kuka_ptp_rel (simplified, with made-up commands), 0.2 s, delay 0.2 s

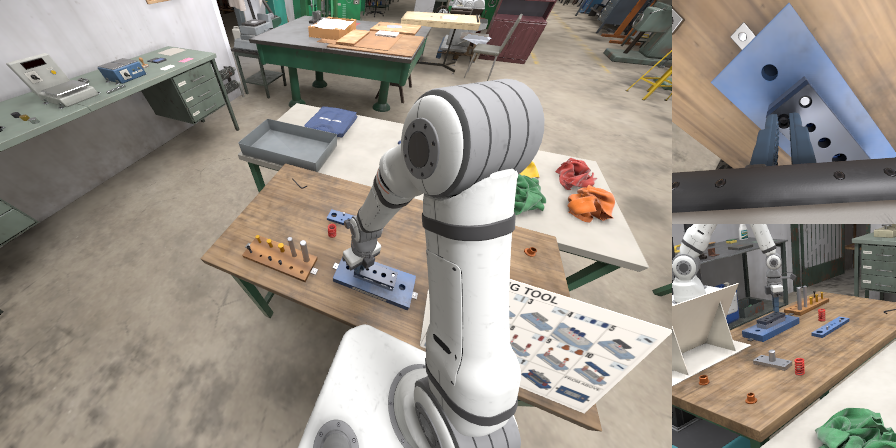R joints -43 29 131 0 20 -14, 343 259 83, -1 -1 -100, 84 -55 0, 10. Torso joints 582. Base. Camera -9 182 767, 56 26 -78, 42 -91 0

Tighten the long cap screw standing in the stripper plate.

PTP_REL {A1 -0.10, A2 0.02, A3 -0.01, A4 -0.04, A5 0.01, A6 25.48}
GRIP(0.0)
